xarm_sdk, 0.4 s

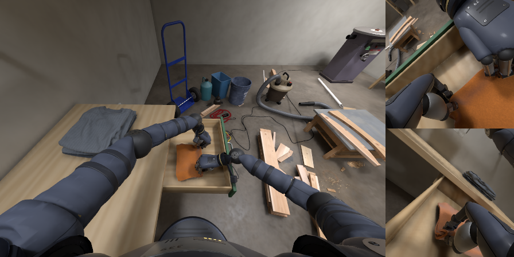R 413 -40 712, 1 33 -94, 3 94 33, 5, tips 8 30 124, 22 48 125, 5 52 128, -13 48 122, -28 49 109. L 568 -45 712, 1 33 -94, 3 94 33, 0, tips 20 -37 124, 20 -53 126, 2 -47 125, -13 -47 122, -27 -49 109. Base. Head 0 49. Camera 128 0 1389, 66 0 -75, 0 -100 0
right.set_servo_cartesian([413.2, -39.8, 712.0, 160.7, 0.0, 177.9])
right.set_gripper_position(40)
right.move_thumb(7.5, 30.4, 123.8)
right.move_index(21.9, 47.7, 124.8)
right.move_middle(5.2, 52.3, 128.3)
right.move_ring(-13.2, 48.3, 122.3)
right.move_little(-27.5, 49.1, 108.7)
left.set_servo_cartesian([567.7, -45.3, 712.4, 160.6, -0.1, 178.0])
left.set_gripper_position(0)
left.move_thumb(19.9, -37.3, 124.2)
left.move_index(20.4, -53.4, 126.3)
left.move_middle(2.2, -47.1, 125.2)
left.move_ring(-12.9, -47.1, 121.6)
left.move_little(-27.4, -48.9, 109.1)
base.move(0.0, 0.0, 0.0)
head.move(-0.1, 48.8)

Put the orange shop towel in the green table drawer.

right.set_servo_cartesian([412.7, -47.3, 705.5, 160.0, 0.0, 177.9])
right.set_gripper_position(0)
right.move_thumb(19.0, 65.3, 109.5)
right.move_index(18.2, 29.5, 116.4)
right.move_middle(5.0, 37.3, 120.3)
right.move_ring(-11.3, 42.9, 119.2)
right.move_little(-27.5, 49.5, 108.7)
left.set_servo_cartesian([568.0, -52.2, 706.3, 159.8, 0.3, 178.0])
left.move_thumb(19.4, -68.5, 108.8)
left.move_index(19.7, -33.0, 116.7)
left.move_middle(4.7, -39.1, 120.5)
left.move_ring(-12.8, -47.0, 121.2)
left.move_little(-27.5, -49.1, 108.8)
